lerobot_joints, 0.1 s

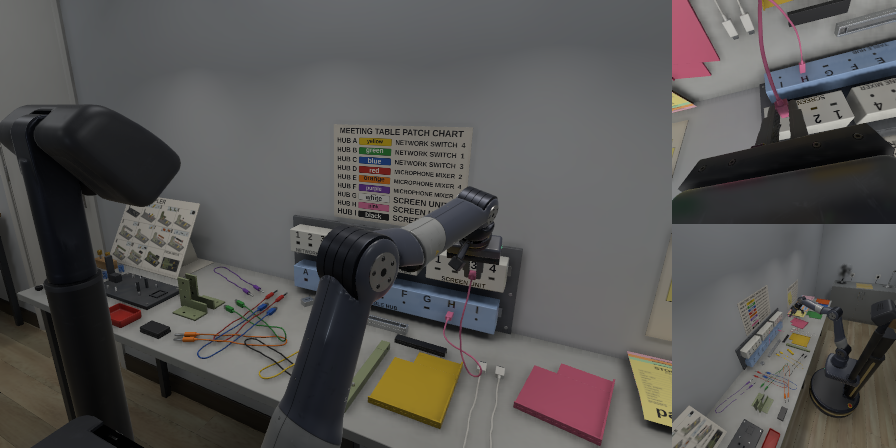R joints 19 31 51 13 69 -24, 650 -156 251, 53 3 -85, -6 100 0, 16. Torso joints 337. Base. Camera -268 -271 640, 85 45 -29, 46 -89 -1
{"j1.pos": 19.1, "j2.pos": 30.9, "j3.pos": 50.5, "j4.pos": 12.7, "j5.pos": 68.8, "j6.pos": -24.3, "grip.pos": 14, "t1.pos": 336.9, "forward.pos": 0.0, "left.pos": 0.0, "turn_left.pos": 0.0}

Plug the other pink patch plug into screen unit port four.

{"j1.pos": 19.2, "j2.pos": 37.9, "j3.pos": 44.5, "j4.pos": 11.6, "j5.pos": 66.9, "j6.pos": -22.1, "grip.pos": 0, "t1.pos": 336.9, "forward.pos": 0.1, "left.pos": 0.0, "turn_left.pos": 0.0}
